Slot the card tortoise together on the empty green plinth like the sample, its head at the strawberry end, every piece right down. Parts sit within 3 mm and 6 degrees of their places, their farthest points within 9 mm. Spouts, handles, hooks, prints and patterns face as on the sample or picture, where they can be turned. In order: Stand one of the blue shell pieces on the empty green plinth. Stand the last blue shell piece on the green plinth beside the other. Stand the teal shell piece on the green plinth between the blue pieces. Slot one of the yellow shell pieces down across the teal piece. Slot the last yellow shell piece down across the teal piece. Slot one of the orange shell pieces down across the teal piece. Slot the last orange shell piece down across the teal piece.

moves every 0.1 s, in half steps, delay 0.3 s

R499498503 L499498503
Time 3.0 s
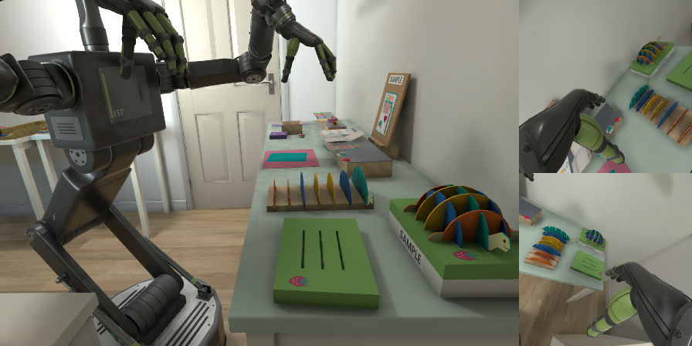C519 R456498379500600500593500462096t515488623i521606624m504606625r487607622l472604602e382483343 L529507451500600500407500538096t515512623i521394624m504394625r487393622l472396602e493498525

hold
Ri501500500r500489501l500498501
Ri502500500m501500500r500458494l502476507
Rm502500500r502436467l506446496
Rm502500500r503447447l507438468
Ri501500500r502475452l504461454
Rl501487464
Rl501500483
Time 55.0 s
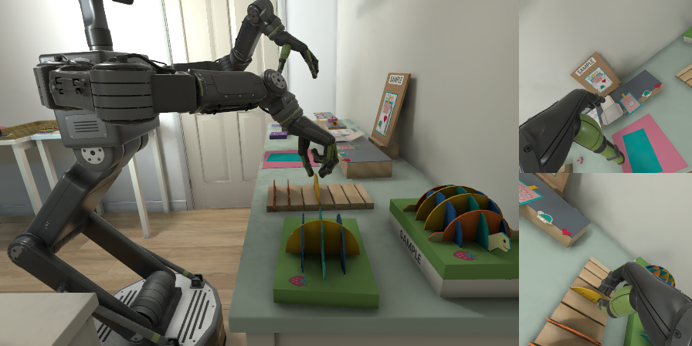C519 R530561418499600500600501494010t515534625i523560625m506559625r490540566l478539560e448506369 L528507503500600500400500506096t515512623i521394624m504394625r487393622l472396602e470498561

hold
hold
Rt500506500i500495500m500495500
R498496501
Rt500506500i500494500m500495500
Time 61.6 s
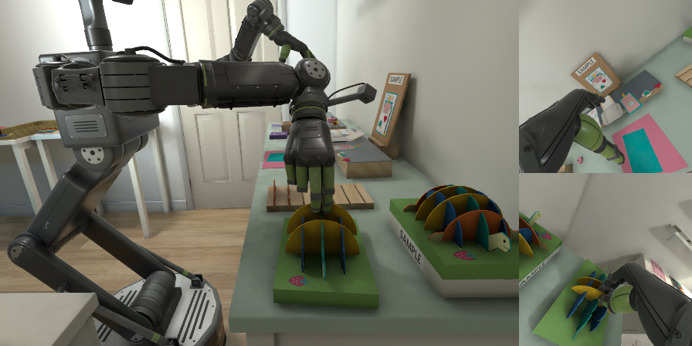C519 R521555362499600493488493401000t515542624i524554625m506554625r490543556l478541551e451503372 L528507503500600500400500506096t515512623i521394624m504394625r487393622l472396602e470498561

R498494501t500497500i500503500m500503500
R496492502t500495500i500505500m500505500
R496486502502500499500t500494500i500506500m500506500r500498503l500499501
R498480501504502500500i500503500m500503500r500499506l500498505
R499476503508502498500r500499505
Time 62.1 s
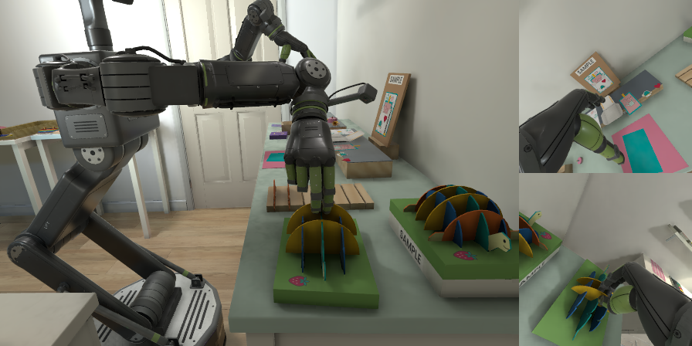C519 R521554362498600493488493401001t515539624i524556625m506556625r490542556l478541551e451503372 L529508503499600500400499506096t515512623i521394624m504394625r487393622l472396602e470498561

R498478505511502499500i500499500
R497486508r500500502l501500504
R499498512504502500500r500500502l501500504
R500508509502502499500
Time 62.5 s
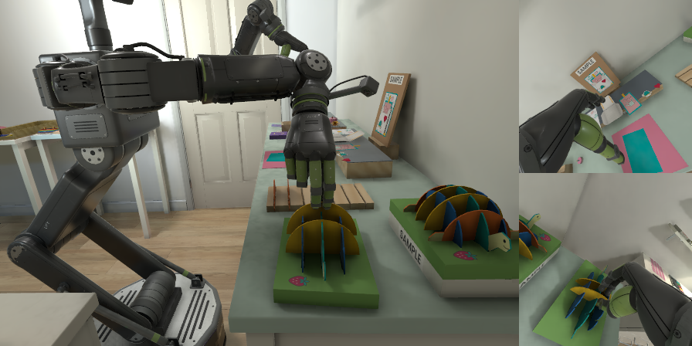C519 R521551362499600498487498401011t515534624i524560625m506560625r490541561l478539555e450501371 L528507503500600500400500506096t515512623i521394624m504394625r487393622l472396602e470498561

R500514504r500500502
R499516503m501500500r500500502
R499518503
R499516503r500500502
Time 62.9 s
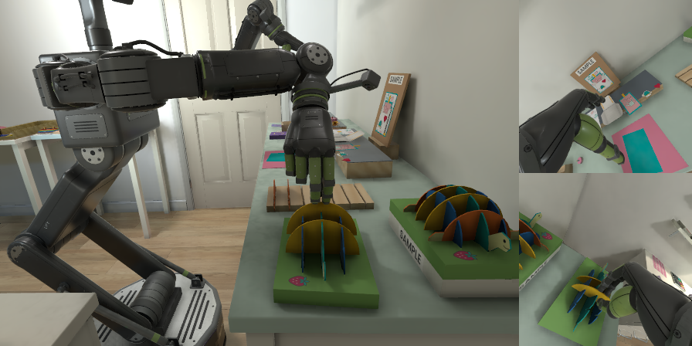C519 R522551363499600501485501401010t515534624i524559625m506560625r490541563l479539559e451502372 L528507503500600500400500506096t515512623i521394624m504394625r487393622l472396602e470498561

R499514503m500499500
hold
R497506504
Rm500500501
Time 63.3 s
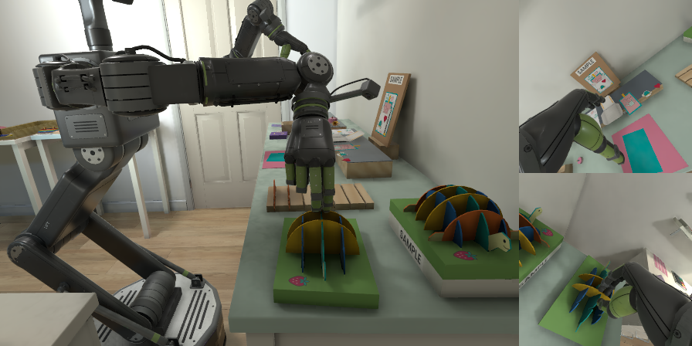C519 R522555363499600501485500401010t515534624i524559625m507560625r490540566l479539559e451503372 L528507503500600500400500506096t515512623i521394624m504394625r487393622l472396602e470498561

hold
R497504504
R498496505
R497486512500498500500m500500502
R494482529500488500500
R490478545500476500500
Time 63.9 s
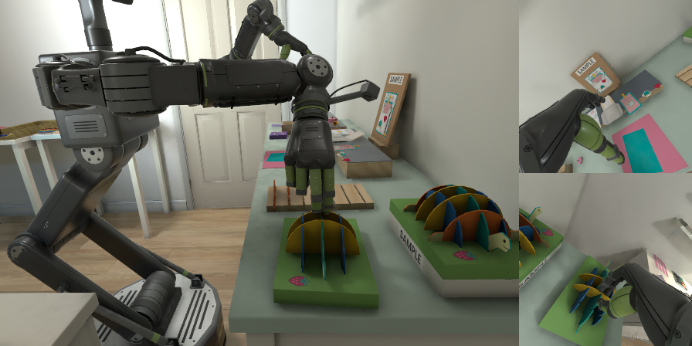C519 R522555363499600500485500401010t515534624i524559625m506559625r490540566l479539559e451503372 L528507503500600500400500506096t515512623i521394624m504394625r487393622l472396602e470498561

R488482550500468500500m499493497
R490488549502464499500m499490496
R491492542500462500500m500498498
R490494540500462500500
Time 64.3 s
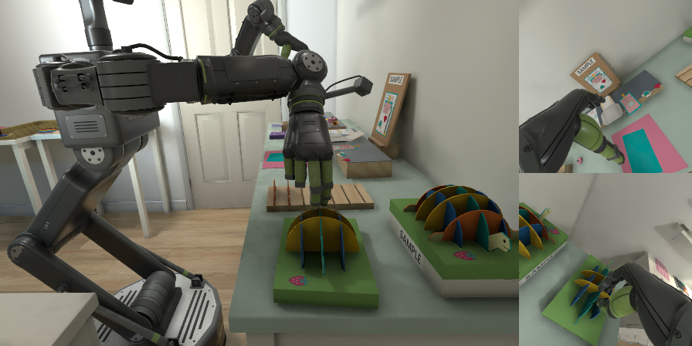C519 R521552369499600500497500400012t515534624i524559625m507564628r490540566l479539559e449502370 L528507502500600500400499506096t515512623i521394624m504394625r487393622l472396602e470498561

R490496540500462500500
R492496539500462500500m500501500
R492496539500462500500
R491496542502462499500
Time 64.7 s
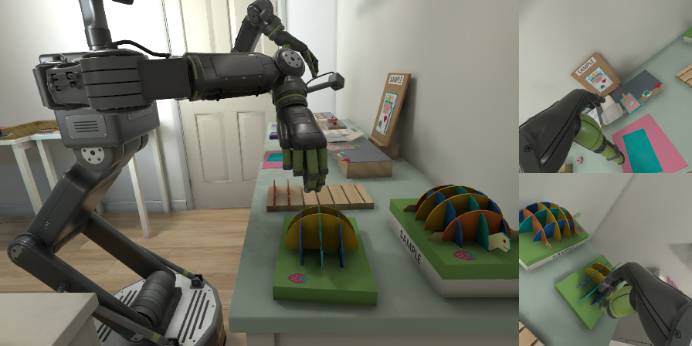C519 R519551379499600500525500403010t515534624i524559625m506559625r490540566l479539559e445501366 L528507503500600500400500506096t515512623i521394624m504394625r487393622l472396602e470498561

R490496540502462499500
R492496539500462500500
R492498539500462500500
R490498540500462500500
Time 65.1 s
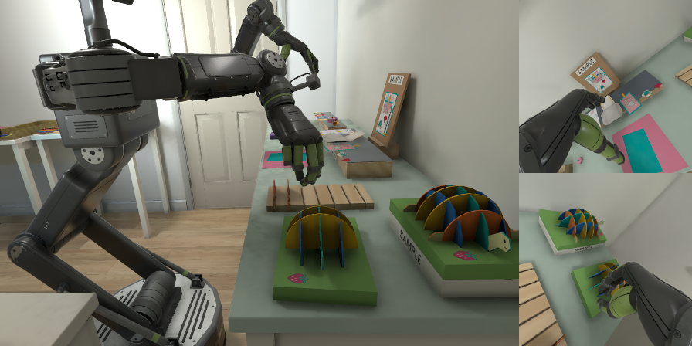C519 R518551387499600500551500414010t515534624i524559625m506559625r490540566l479539559e442501363 L528507503500600500400500506096t515512623i521394624m504394625r487393622l472396602e470498561

R490498540500464500500
R493498541500464500500
R493500541500462500500
R490502540500462500500
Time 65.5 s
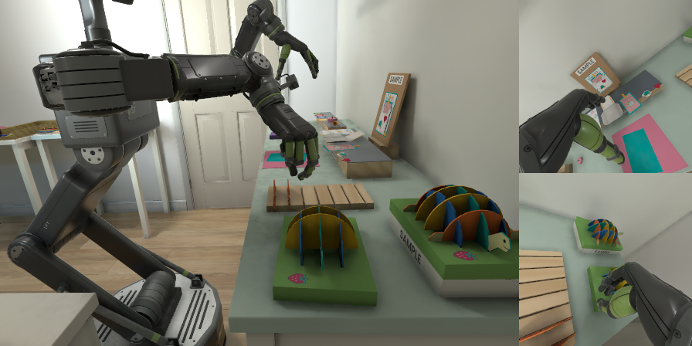C519 R516551395499600499574500432010t515534624i524559625m506559625r490540566l479539559e440501362 L528507503500600500400500506096t515512623i521394624m504394625r487393622l472396602e470498561

R489504538502462499500
R492506539502462499500
R492508539500462500500
R491512537501462502500
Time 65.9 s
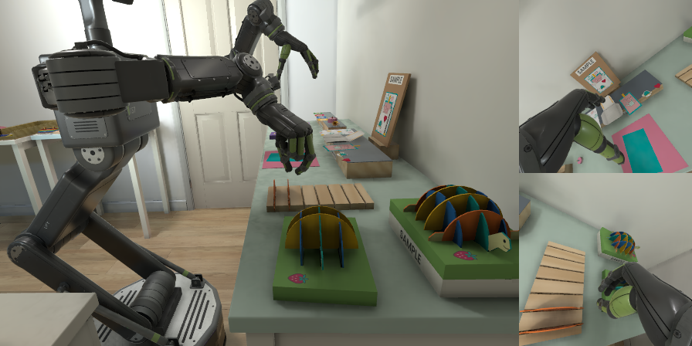C519 R515551404499600499589500455010t515534624i524559625m506559625r490540566l479539559e438502360 L528507503500600500400500506096t515512623i521394624m504394625r487393622l472396602e470498561

R491520537501466502500
R492526535500470500500
R493528523500480500500
R496522511
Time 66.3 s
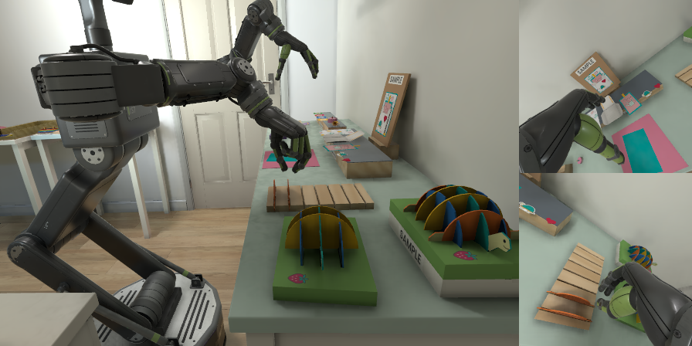C519 R513554412499600499598501482010t515534624i524559625m506559625r490540566l479539559e438503360 L528507503500600500400500506096t515512623i521394624m504394625r487393622l472396602e470498561

R497510504
hold
R498498501
hold
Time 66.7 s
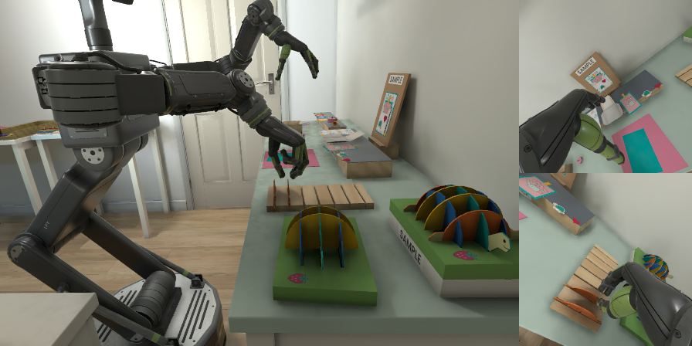C519 R512560416499600499600501494010t515534624i524559625m506559625r490540566l479539559e438505360 L528507503500600500400500506096t515512623i521394624m504394625r487393622l472396602e470498561

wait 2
R498506501499498498500
R498512501
R498520501
R500522500
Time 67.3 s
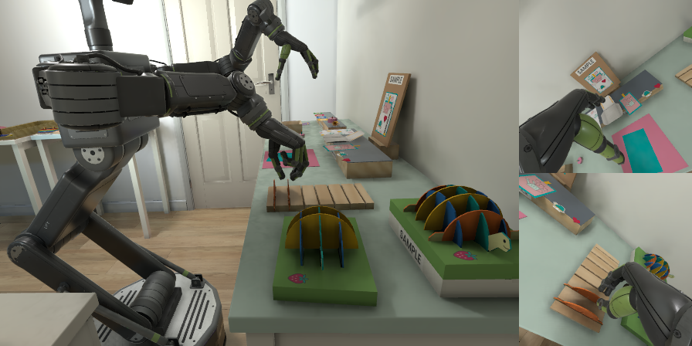C519 R512560416499600499600501494010t515534624i524559625m506559625r490540566l479539559e438506360 L528507503500600500400500506096t515512623i521394624m504394625r487393622l472396602e470498561

R498522501
R498516501e504500503
R499506503
hold
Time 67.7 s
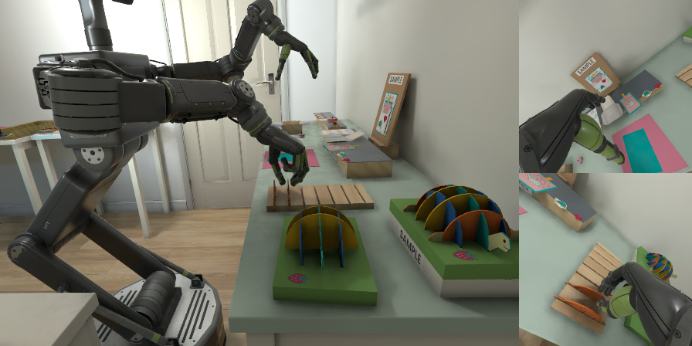C519 R513565416499600499600501495010t515534624i524559625m506559625r490540566l479539559e438508360 L528507503500600500400500506096t515512623i521394624m504394625r487393622l472396602e470498561

hold
hold
Rt500505500i500495500m500495500
hold
